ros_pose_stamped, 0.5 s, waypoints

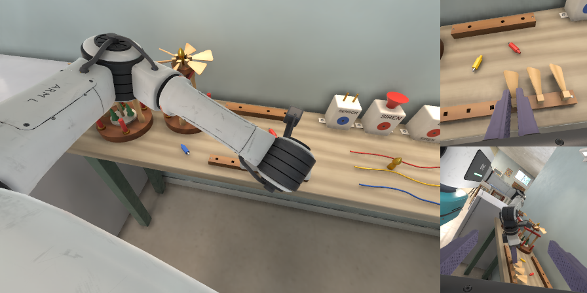R 327 -279 264, 8 99 -7, 90 -4 43, 128. L 489 52 45, 63 13 -77, 21 -98 0, 11. Base. Head 24 49. Camera 141 32 467, 60 27 -75, 41 -91 0
right_pose: {position: {x: 0.3272, y: -0.2787, z: 0.2638}, orientation: {x: -0.414, y: -0.603, z: -0.590, w: 0.341}}
right_gripper: {position: 0.1280}
left_pose: {position: {x: 0.4894, y: 0.0519, z: 0.0450}, orientation: {x: -0.935, y: -0.099, z: -0.338, w: 0.034}}
left_gripper: {position: 0.0108}
base: {forward: 0.0000, left: 0.0000, turn_left: 0.000}
head: {pan: 0.427, tilt: 0.849}

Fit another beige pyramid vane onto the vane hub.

left_pose: {position: {x: 0.4906, y: 0.0689, z: 0.0977}, orientation: {x: -0.937, y: -0.086, z: -0.338, w: 0.032}}
left_gripper: {position: 0.0000}
base: {forward: 0.0000, left: -0.0001, turn_left: 0.000}
